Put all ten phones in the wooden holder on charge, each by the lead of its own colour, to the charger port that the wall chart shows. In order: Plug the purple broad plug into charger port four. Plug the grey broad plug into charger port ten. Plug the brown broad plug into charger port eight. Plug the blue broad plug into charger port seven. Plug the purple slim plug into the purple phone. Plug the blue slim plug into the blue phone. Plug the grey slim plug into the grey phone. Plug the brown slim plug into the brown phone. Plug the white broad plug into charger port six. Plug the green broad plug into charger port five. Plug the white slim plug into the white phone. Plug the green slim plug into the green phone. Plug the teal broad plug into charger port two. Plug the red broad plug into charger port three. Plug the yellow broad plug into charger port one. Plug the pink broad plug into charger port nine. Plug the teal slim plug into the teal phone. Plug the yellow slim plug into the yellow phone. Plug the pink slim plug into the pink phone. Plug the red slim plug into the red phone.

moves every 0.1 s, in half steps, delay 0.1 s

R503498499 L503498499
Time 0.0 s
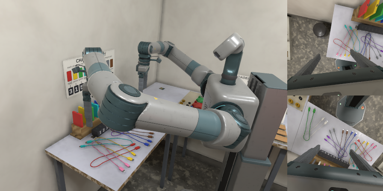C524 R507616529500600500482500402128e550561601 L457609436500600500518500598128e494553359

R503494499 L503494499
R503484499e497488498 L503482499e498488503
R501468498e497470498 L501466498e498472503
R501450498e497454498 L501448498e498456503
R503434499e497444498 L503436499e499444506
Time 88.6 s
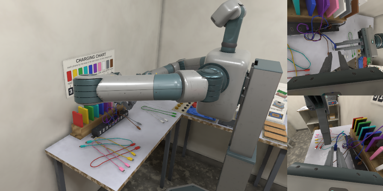C524 R486644526458556429426524562011e585594620 L489638520528582550541443571026e461562404

hold
hold
L502498501
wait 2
L503498499500500500516
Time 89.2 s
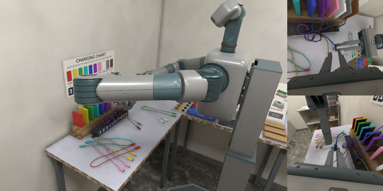C524 R486644526458556429426524562011e585594620 L488638520528582549541443571026e461562404

hold
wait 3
L500498500
L497500505
L493502512
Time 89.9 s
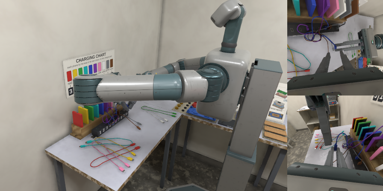C524 R486644526458556429426524562011e585594620 L488638520528582549541443571042e461562405

L488506521
L483508525e496504530
L482510526
L485508521
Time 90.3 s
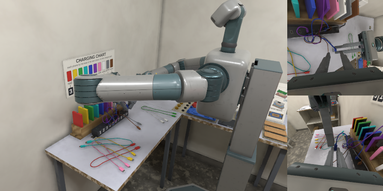C524 R486644526458556429426524562011e585594620 L486639523528582549541443571042e461563407

L489506514
hold
L498500503
hold
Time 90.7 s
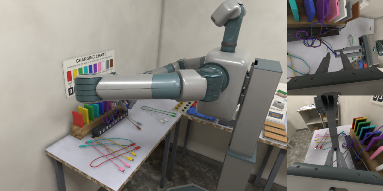C524 R486644527458556429426524562011e585594620 L484640526528582549541443571042e460563410

L502500501499500502460
L503500499499500502460
L503498499500500500469
L502500497500500500500
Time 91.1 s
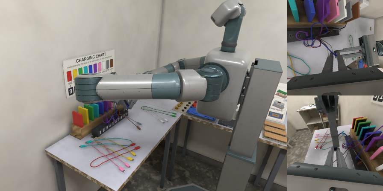C524 R486644526458556429426524562012e585594620 L484640526528582549541443571008e460563411

hold
hold
L501498498
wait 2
R503498499499500502510
R503498499499500502507
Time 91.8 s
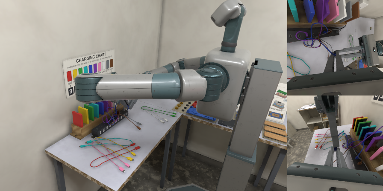C524 R486644526459557429426524562011e585594620 L484640526528583549542444571008e460563411

hold
hold
hold
R503500499
R504502500
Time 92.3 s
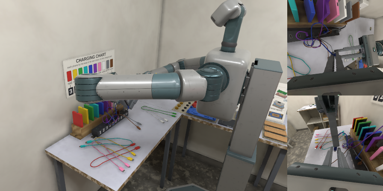C524 R486644526458556429425524562018e585594620 L484640526528582549541443571007e460563410

R506504501
hold
R504502500
hold
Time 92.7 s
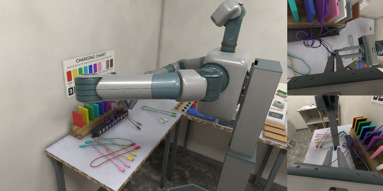C524 R486645527458556429425524562018e586594620 L484640526528582549541443571007e460563410

R503500499500500500482
hold
hold
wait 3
L501498498500500500519
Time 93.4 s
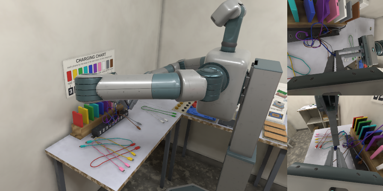C524 R487645527458556429425524562011e586595620 L484640526528582549541443571007e460563410

hold
hold
hold
L505498496
L509496493
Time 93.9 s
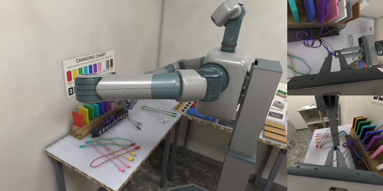C524 R487645527458556429425524562011e586595620 L484640526528582549541443571026e460563410

L515492486
L523488477
L527484470
L530484466
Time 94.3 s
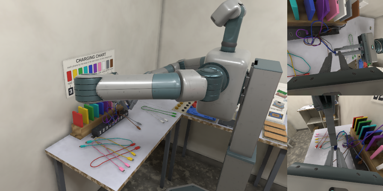C524 R487645527458556429425524562011e586595620 L486639524528582549541443571026e460563409

L525486471
L516490481
L506494494
L497498501
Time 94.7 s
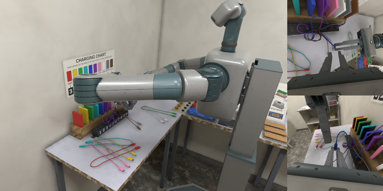C524 R487645527458556429425524562011e586595620 L489637520528582549541443571026e461561404

L495500504
hold
hold
hold
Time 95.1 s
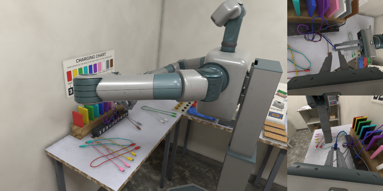C524 R487645527458556429425524562011e586595620 L488637520528582549541443571026e461562405

L503498499500500500516
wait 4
L502498501
L501500503
L498504508
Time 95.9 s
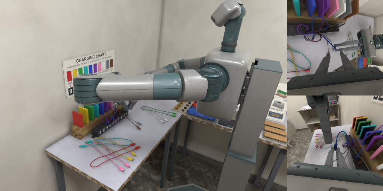C524 R487645527458556429425524562011e586595620 L488637520528582549541443571042e461562405

L493510515
L489514522
L486516527e495508535
L487514525
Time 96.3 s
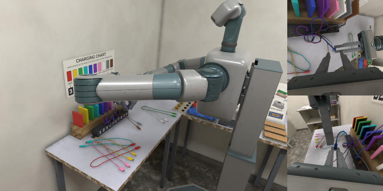C524 R487645527458556429425524562011e586595620 L487639522528582549541443571042e461563407

L488512521
L492506514
hold
L499500502
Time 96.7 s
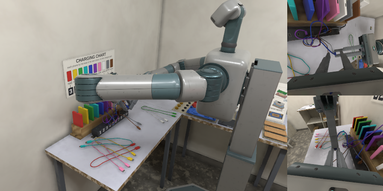C524 R487645527458556429425524562011e586595620 L485641526528582549541443571042e460563411

hold
L501500498500500500460
L503498499500500500460
L503498499500500500466
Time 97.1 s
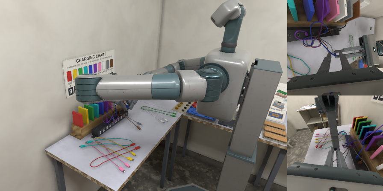C524 R487645527458556429425524562011e586595620 L484641526528582549541443571019e460564411

hold
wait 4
R501498498500500500518
hold
hold
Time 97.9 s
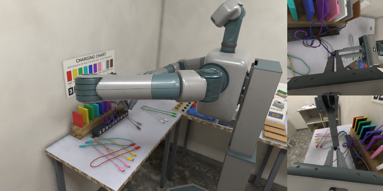C524 R487645527458556429425524562027e586595620 L485641526528583549541444572007e460564411

hold
R507494504
R516490516501502498500
R528488531502504492500 L498498499498500503500
R540490543507512481500 L488494500497498510500
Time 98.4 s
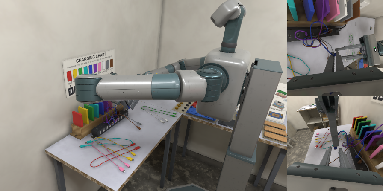C524 R488644528458557429426524563029e586594621 L484641526528582549541443571007e460564411

R546502539513520466500 L470486503492496521500
R546516528520530451500 L443472505485492537500
R544532512524538440500 L416460508479488555500
R541540506530548434500 L391448511472486570500
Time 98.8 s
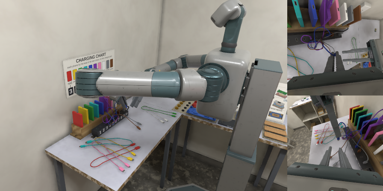C524 R494645534463569438439532572029e589587624 L479639527517588545546452575007e460559413

R538544502534556432500 L372440514470484580500e509394601
R539546505540562433500 L361438521471482579500e515406611
R539544505544566438500 L356446530477484570500e518426609
R542544504548570443500 L363468541483488551500e515466595
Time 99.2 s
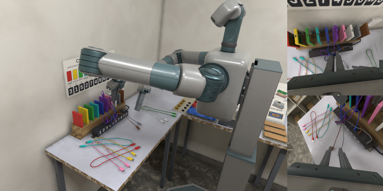C524 R500653534477589461476534591029e577577621 L459631529478593531552485584007e461544427

R540542503549570450513 L376492547489492533500
R537544501546562458500 L404510540494496517500
R531546500540550468500e416498431 L433516530
R524548498528534480500e441512446 L464514518
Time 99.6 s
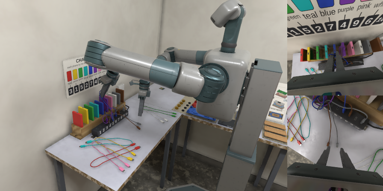C524 R506660535494599490517511598042e559572610 L441630536460589523550500587007e462540440

R517546499e467518466 L483508509
R513536498508510495500
R507522500
L502498501
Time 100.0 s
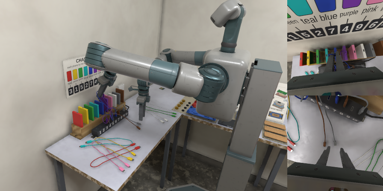C524 R509667535500600500529500596042e552574603 L437632538459588523550500587007e462542442

hold
R501500498
L503498499
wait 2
L502510501
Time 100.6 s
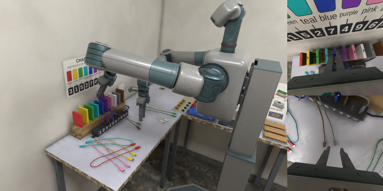C524 R509668535501600500529500596042e552575603 L437632538459588523550500587007e462542442

L501522503
L499524502
L500518500
L503510499
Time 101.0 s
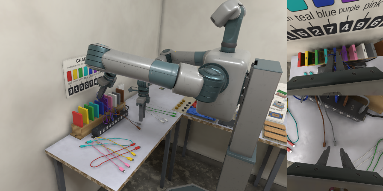C524 R509668535501600500529500596042e552575603 L437635538459588523550500587007e462544443

L505504499
L507502497
L506502494
L506502494498500496500
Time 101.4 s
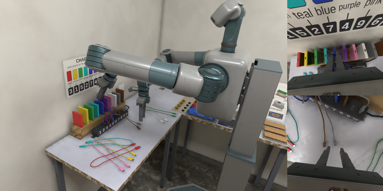C524 R509668534501600500529500596042e552575603 L437635538459588524550500587007e462545443

L508504495495500490500
L504504498488500481500
L500506500483500474500
L499506502484500472500
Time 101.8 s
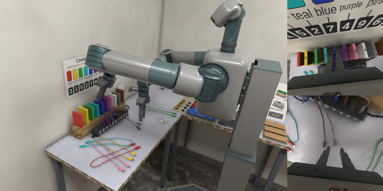C524 R509668535501600500529500596042e552575603 L437636538466592519550500587007e463545445

L498508503487500478500
L501508503492500486500
hold
hold
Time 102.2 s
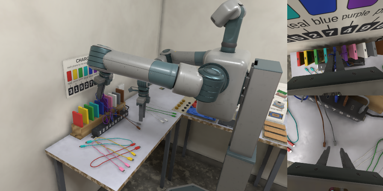C524 R509668535500600500529500596042e552575603 L436636539474596514550500587007e463546448

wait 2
L503514499
L503520499
L501526498
L501528498
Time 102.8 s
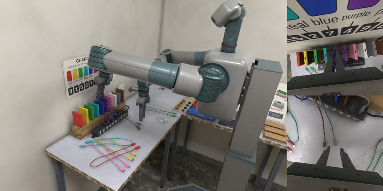C524 R509668534500600500529500596042e552575603 L436636539475596514550500587007e463546448

L501526498
hold
L503512499
L503504499
